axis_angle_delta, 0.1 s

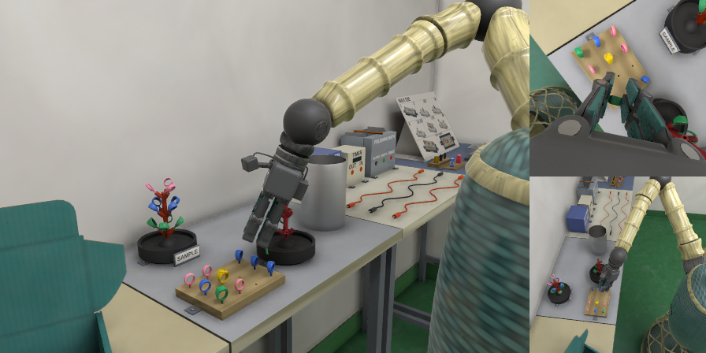R 580 -88 936, 32 25 -91, 62 -78 0, 22. Camera 41 515 1261, 63 -73 -26, -76 -65 -2

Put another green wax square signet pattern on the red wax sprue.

position: 0.0 -0.8 0.5; rotation: -0.25 0.20 0.95 15.3; gripper: 2.0
